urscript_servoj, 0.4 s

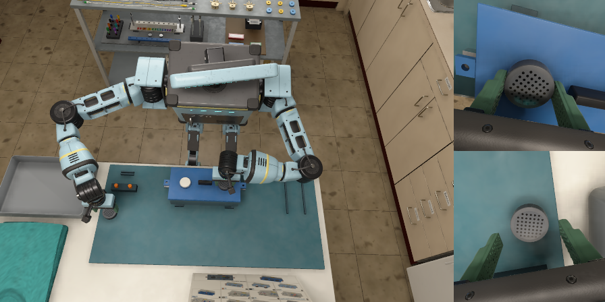R joints 110 69 -96 99 86 -79 30, 484 -424 72, 1 0 -100, 1 -100 0, 74. L joints 100 26 -82 123 80 -98 95, 361 64 106, -2 -1 -100, 0 -100 1, 58. Torso joints 419. Base. Camera 892 14 1358, -48 4 -88, -2 100 5
servoj([1.9239, 1.2027, -1.6718, 1.7295, 1.5030, -1.3852, 0.5282]) # right
rq_move(83) # right
servoj([1.7501, 0.4568, -1.4287, 2.1427, 1.4048, -1.7062, 1.6576]) # left
rq_move(120) # left
set_torso([0.419])
set_base([0.000, 0.000, 0.0000])

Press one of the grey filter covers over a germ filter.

servoj([1.9243, 1.2018, -1.6715, 1.7278, 1.5035, -1.3857, 0.5273]) # right
servoj([1.7411, 0.4620, -1.4404, 2.1529, 1.3737, -1.6957, 1.6606]) # left
rq_move(144) # left
set_base([0.000, 0.000, -0.0002])
